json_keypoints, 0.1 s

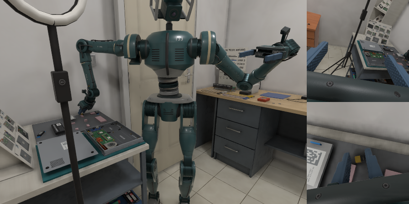R 15 -633 834, -20 -64 -74, -96 29 0, 28. L 307 372 1216, 51 -85 -15, -84 -53 11, 110. Base. Camera 1094 90 1234, -95 -17 -27, -17 99 -2
{"right": {"points": [38.2, -555.8, 922.9, 37.5, -639.8, 834.0, -8.2, -626.1, 834.2]}, "left": {"points": [245.5, 473.6, 1234.1, 252.1, 337.7, 1223.5, 361.6, 406.4, 1209.2]}, "base": [0.0, 0.0, 0.000]}

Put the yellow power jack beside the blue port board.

{"right": {"points": [38.3, -555.1, 922.7, 29.3, -637.2, 834.3, 0.1, -628.4, 834.5]}, "left": {"points": [245.5, 473.5, 1234.2, 252.2, 337.6, 1223.6, 361.6, 406.3, 1209.2]}, "base": [0.0, 0.3, 0.000]}
